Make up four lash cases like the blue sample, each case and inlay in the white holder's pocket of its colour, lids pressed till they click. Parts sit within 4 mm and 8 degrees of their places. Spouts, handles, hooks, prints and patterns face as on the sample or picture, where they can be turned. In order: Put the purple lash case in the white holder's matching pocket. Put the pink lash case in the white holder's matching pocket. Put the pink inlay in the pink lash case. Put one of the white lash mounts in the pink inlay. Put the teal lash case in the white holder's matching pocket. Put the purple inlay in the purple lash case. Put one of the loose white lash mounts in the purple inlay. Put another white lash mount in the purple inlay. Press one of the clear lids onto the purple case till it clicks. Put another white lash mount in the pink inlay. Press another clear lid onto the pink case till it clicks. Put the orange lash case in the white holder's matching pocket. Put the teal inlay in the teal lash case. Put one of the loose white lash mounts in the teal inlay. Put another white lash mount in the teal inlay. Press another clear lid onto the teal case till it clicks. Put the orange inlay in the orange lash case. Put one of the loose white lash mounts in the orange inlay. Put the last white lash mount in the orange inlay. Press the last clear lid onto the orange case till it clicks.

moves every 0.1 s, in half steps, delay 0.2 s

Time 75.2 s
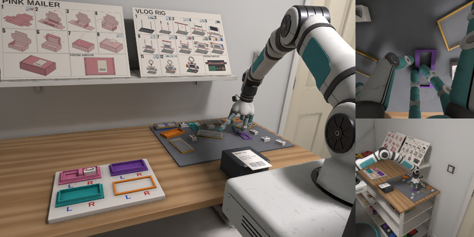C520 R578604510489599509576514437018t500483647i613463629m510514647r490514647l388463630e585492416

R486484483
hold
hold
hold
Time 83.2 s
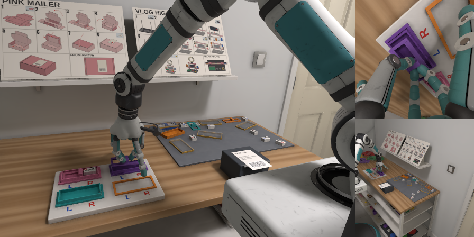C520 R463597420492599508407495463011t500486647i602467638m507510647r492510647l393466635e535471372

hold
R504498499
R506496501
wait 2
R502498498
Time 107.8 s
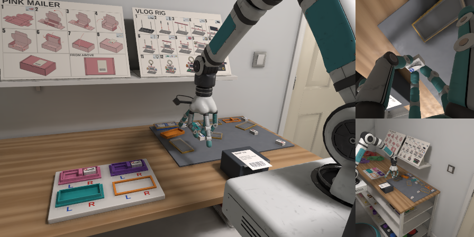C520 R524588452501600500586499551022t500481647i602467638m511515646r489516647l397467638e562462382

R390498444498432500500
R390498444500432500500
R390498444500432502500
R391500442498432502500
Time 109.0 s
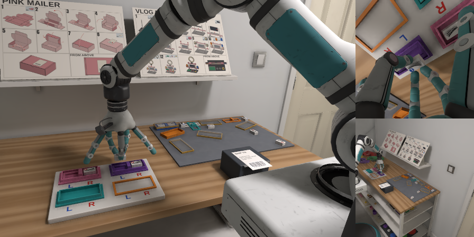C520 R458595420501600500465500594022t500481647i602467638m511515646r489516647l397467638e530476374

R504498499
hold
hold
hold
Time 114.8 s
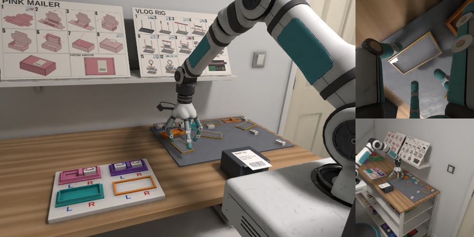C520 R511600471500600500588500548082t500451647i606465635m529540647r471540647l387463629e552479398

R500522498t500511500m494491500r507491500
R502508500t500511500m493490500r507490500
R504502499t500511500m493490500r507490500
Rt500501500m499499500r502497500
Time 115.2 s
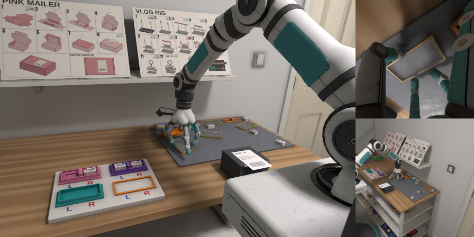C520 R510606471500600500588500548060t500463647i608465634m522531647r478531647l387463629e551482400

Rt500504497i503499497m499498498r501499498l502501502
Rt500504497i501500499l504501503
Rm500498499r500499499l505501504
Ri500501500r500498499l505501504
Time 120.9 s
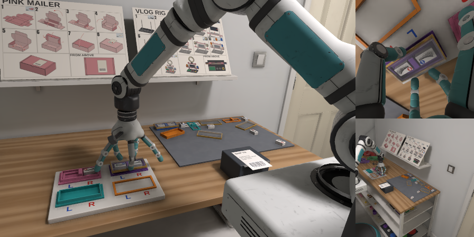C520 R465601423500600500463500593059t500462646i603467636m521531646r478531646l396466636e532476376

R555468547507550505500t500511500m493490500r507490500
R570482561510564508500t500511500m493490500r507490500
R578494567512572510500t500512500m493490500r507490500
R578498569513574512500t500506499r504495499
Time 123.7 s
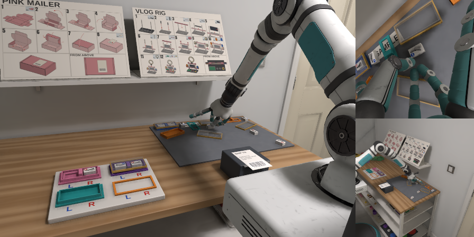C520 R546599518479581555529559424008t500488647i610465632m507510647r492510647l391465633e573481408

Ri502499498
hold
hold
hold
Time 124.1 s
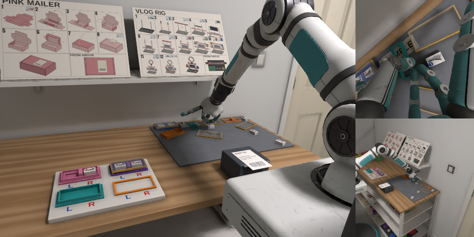C520 R539599523479581555529559425008t500488647i608465633m507510647r492510647l391465633e570486410

hold
hold
R500498498
hold
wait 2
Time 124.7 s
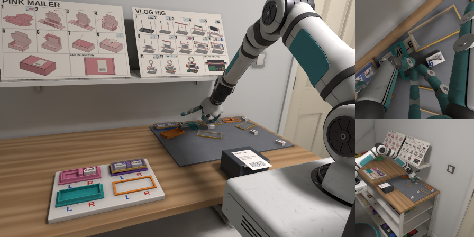C520 R539599523479581555529559425008t500488647i608465634m507510647r492510647l391465633e570486410

R520504524
R534510546
R528518535
R511520512
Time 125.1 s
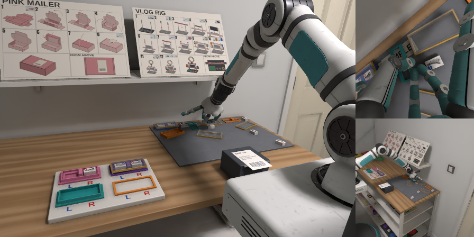C520 R541600527479581555529559425008t500488647i608465634m507510647r492510647l391465633e570487411

R502512500
R503506495
R516500488493500497500
R531500481487500495500m500501500
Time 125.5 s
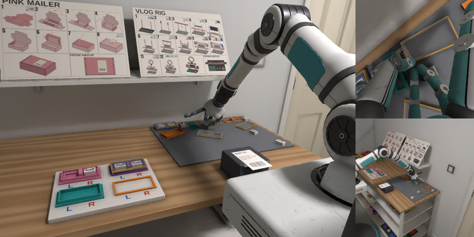C520 R543603530479581555529559425008t500488647i608465634m507509647r492510647l391465633e571492415

R542498475480500494500
R549498469478500492500
R551498469476500491500
R551500469475500489500
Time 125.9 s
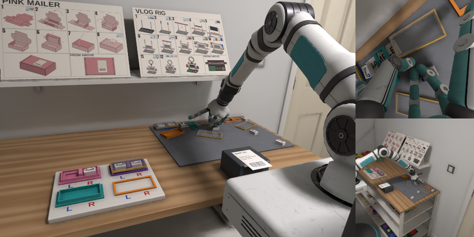C520 R550604526482587546531549419008t500488647i608465634m507509646r492509647l391465633e573491414

R551498469475500489500
R551498469477500491500
R550498467477500491500
R550500467476500491500
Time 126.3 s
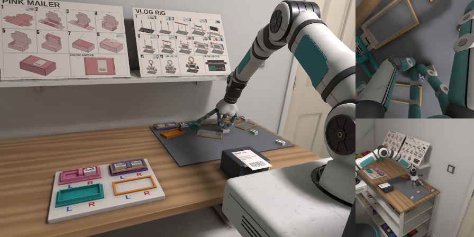C520 R560604518488595529534532412008t500488647i608465634m507509646r492509647l391465633e577490414

R549500469476500491500
R551500469476500491500
R549500469480500492500
R541498471484500493500
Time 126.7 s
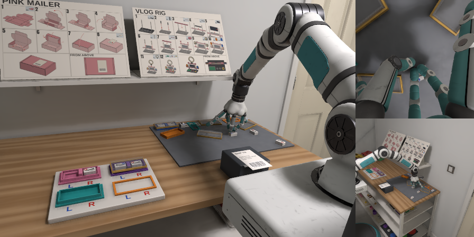C520 R571604511495599512536513408008t500488647i608465634m507509646r492509647l391465633e580491415

R525482482
R508468488
R495466475
R489474457
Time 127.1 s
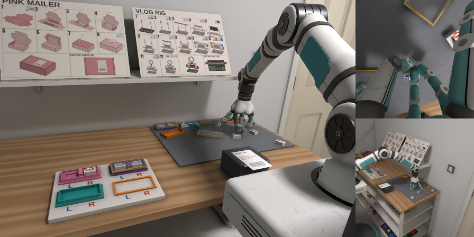C520 R579602507498600503536504407008t500488647i608465634m507509646r492509647l391465633e583491415

R491484467
R497494486
hold
hold
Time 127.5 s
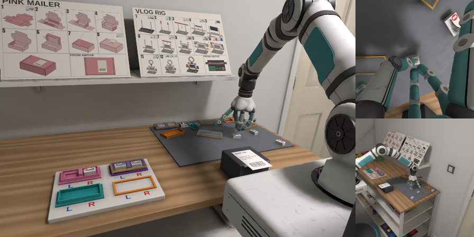C520 R577598500499600504536504407008t500488647i608465634m507509646r492509647l391465633e582484410

R502498498500484498500t500499500m501501500r500502500
R501498496500464498500t500495500m503504500r498504500
R499498494498444498500t500492500m505507500r496507500
R500498492498428498500t500490500m506509500r494509500
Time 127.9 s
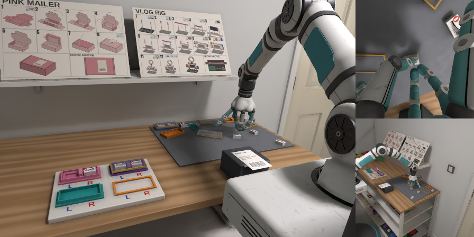C520 R577598500499600503544503410009t500487647i608465634m508510646r492510647l391465633e582484410

R500498492500420498500t500489500m507510501r493510500
R500498492500418498500t500489500i504499496m507510501r493510500
R498500492500420498500t500489500m507510500r493510500
R500502492498424498500t500491500i503499498m505508500r494508500
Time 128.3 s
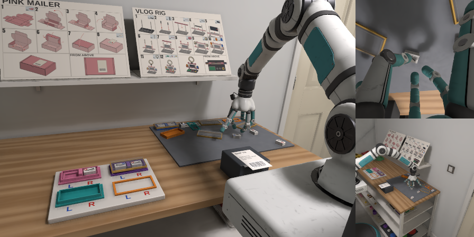C520 R577598499499600501583501445033t500475647i608465634m514520647r486520647l391465633e582484410

R501504494498440500500
R501508496500458500500i504499496
R501506496500478500500
R500500498
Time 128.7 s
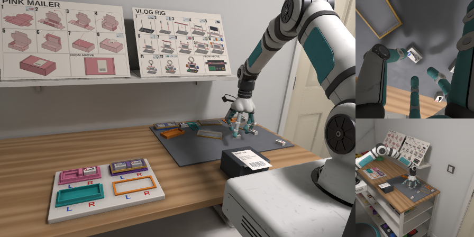C520 R576599498500600500600500492054t500465647i610464632m520528647r480528647l391465633e582484410

hold
hold
R500498498500486500500
R500498498500470500500
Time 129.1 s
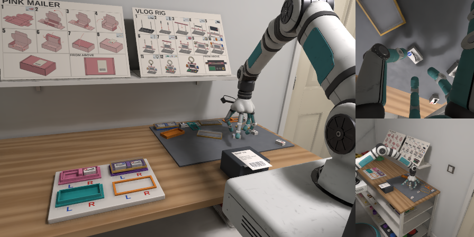C520 R576600498500600500600500498055t500464647i612464629m521529647r479529647l391465633e581484411

R498498500500452500500
R498498500500438500500
R496498501500430500500
R496498501500428500500
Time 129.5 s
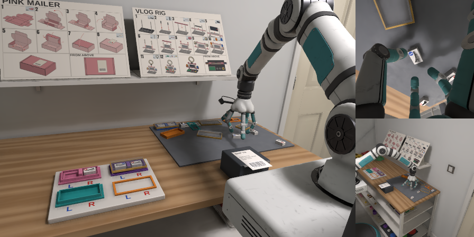C520 R576600498500600500597500525055t500464647i612464629m521529647r479529647l391465633e581484411

R497498503500426500500
R498498502500426502500
R498498500500426502500
R498498500500426500500
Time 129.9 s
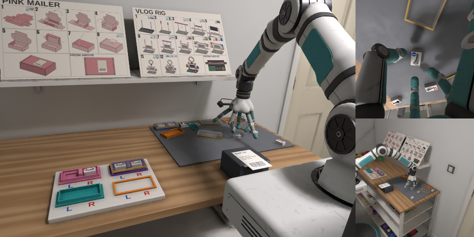C520 R575600499500600500570500571055t500464647i612464629m521529647r479529647l391465633e581485411

R496498501502428500500
R496498501500434500500
R498498500500448500500
R500498500500462500500
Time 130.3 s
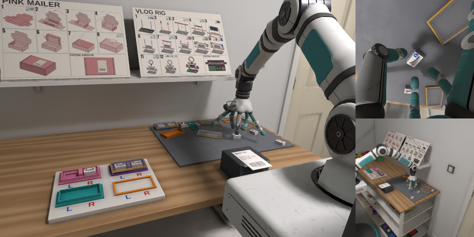C520 R574600499500600500524500597055t500464647i612464629m521529647r479529647l391465633e581485411

R500498498500480500500
hold
hold
R502498500
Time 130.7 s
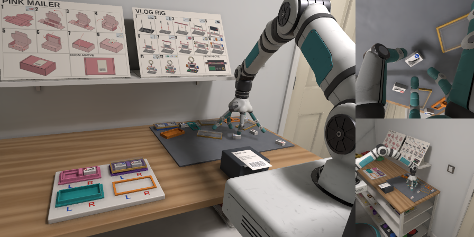C520 R574600499500600500500500600055t500464647i612464629m521529647r479529647l391465633e580486412

R502502500t500502500m499498500r501498500
R503516497t500506500m497495500r503496500
R503530497t500509500m495492500r505493500
R503530497t500511500m494491500r506491500
R502518500t500511500m493490500r507491500
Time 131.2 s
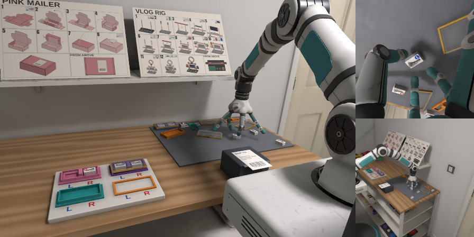C520 R574602499500600500501500600049t500468647i612464629m519526647r481527647l391465633e580486412

Rt500511500m493490500r507490500
R502500498t500506500r507490500
Rt500504499m496495499r504495499
Rt500504498i499500501m498497498r501498498
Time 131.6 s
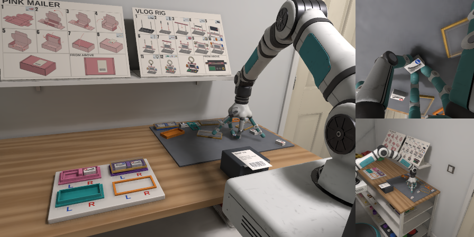C520 R575606500500600500501500600024t500481647i612464629m512516648r488517647l391465633e580489414

Rt500505497i496501504m498497497l499499499
Ri495501504l501500500
R500496498i494502505r501497498
R500480498m499496498l501500500
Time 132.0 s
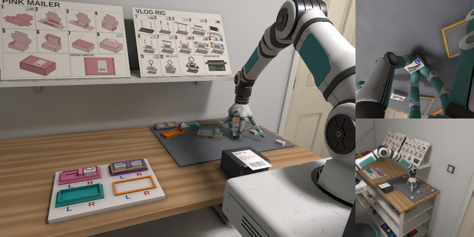C520 R575606499500600500501500600022t500481647i611464631m511515647r489516647l392465633e581489414

R497462497502498500500i495502504
R483444485502486500500
R459438472500472500500
R426454452500452500500
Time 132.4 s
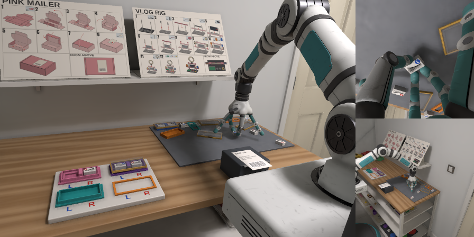C520 R574601499500600500499500600022t500481647i605466636m511515647r489516647l397466638e580486412

R403476437500434500500
R391490430498428500500
R391496430498426500500i499500501m500496499r500497499l496499497
R391500430500426500500
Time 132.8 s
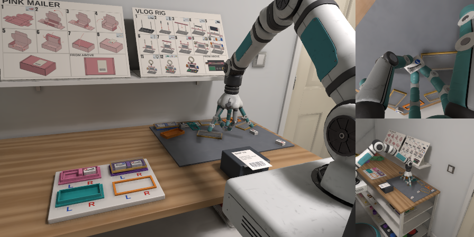C520 R557593489500600501461499592022t500481647i603467637m511515647r489516647l397466638e574477404

R393498429500426500500
R392498427498426500500i500500499r499497499
R391498430498426502500
R391498430500426502500
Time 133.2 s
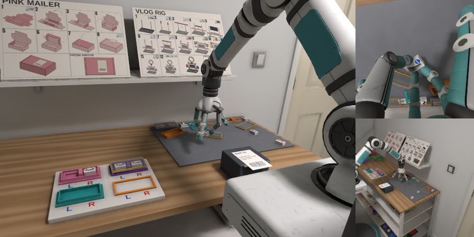C520 R533593473501600500418500557022t500481647i602467638m511515647r489516647l395466636e564472396

R393498429500426502500t500505498i500500501
R393498429500428500500
R393498431498428500500
R393498431498426500500i502499498
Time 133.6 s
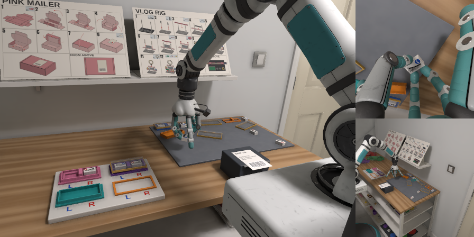C520 R509593458500600500400500505022t500481647i603467637m511515647r488516647l394466636e555470390

R393498431500426502500i504499497
R393496429500426502500
R395498429498426500500
R393498431498426500500
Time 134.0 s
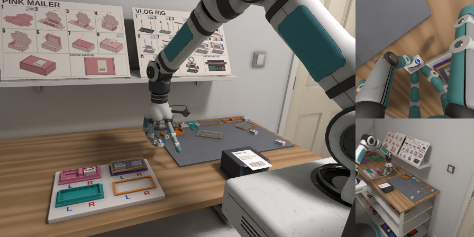C520 R485593444500600501412501452022t500481647i603467638m511515647r488516647l394466636e544472384

R393498431500426502500
R393496429500426502500
R393498429500428502500
R393498429498428502500
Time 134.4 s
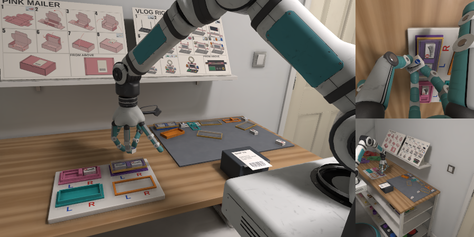C520 R461593429501600500451501413022t500481647i606466635m511515647r488516647l394466636e533476378

R393498431498426502500
R397500432500428502500
R404506437500434502500
R430516452500450500500
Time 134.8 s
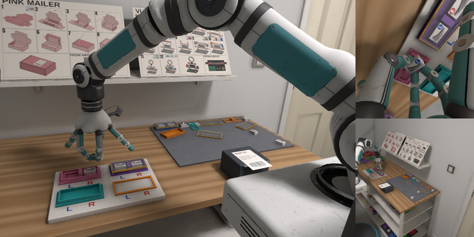C520 R437593414500600500504500400022t500481647i606466635m511515647r488516647l394466636e521485373

R457524470500470500500
R483516487498486502500
R497504497
R504496499500500502500
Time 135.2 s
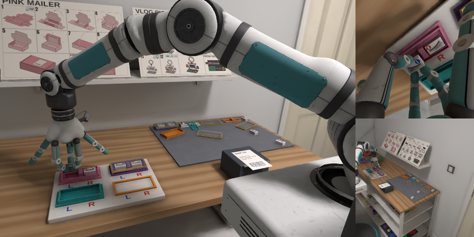C520 R423597405501600500535500406022t500481647i606466635m511515647r488516647l394466636e512497369

R504496499
hold
R504502501
R506506501
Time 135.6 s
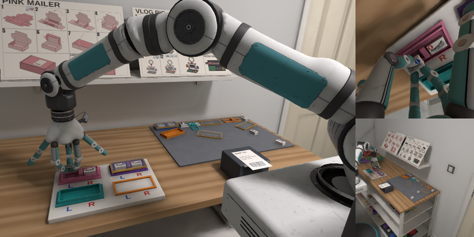C520 R423597405500600500536500407022t500481647i606466635m511515647r488516647l394466636e512497369

R506510501
R504510499
R502510500
R502506498
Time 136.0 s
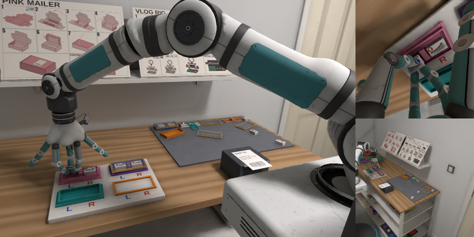C520 R424599405500600500536500407022t500481647i606466635m511515647r488516647l394466636e512497369

R504504499
R504502499
hold
hold
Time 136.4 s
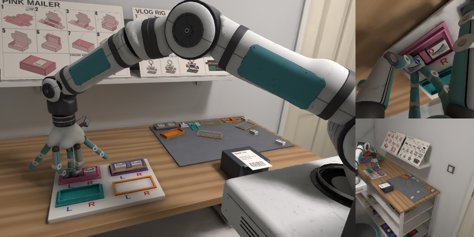C520 R424601405500600500536500407022t500481647i606466635m511515647r488516647l394466636e511498369

hold
hold
hold
R504496499
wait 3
Rt500503499m500498499r500499500
R503500497t500501500m500499500r500499500
Rt500499500m500501500r500501500
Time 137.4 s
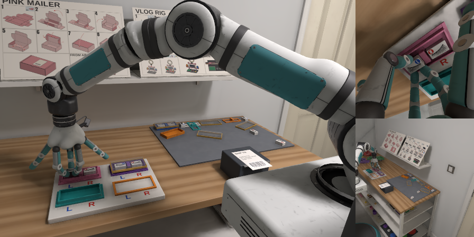C520 R424601405500600500536500407022t500481647i606466635m511515647r488516647l394466636e511498369

Rm501501500r499501500
Rt500499500m501501500
Rt500499500r498501500
Rt500496500m503503500r497503500
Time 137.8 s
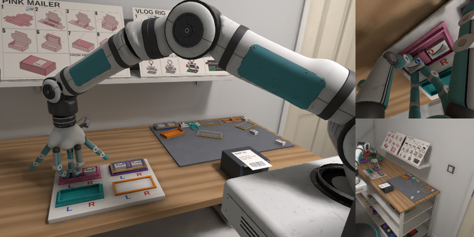C520 R424602405500600500536500407024t500479648i606466635m511516647r488516647l394466636e511498369

Ri501500499
Rt500498499i504499497r499501499l496499497
R502494500t500505499i507498494m498497499r502498500l493498494
R502480500t500507499m496495499r503496500
